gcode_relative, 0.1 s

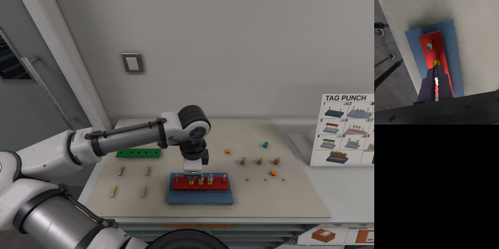R 518 -16 996, -1 0 -100, 100 -1 -1, 7. Base. Head 0 42. Camera 254 0 1455, 74 0 -67, 0 -100 0

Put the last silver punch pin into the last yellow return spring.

G91 G1 X0.0 Y0.0 Z-2.3 A0.0 B0.0 C0.0 S0.0
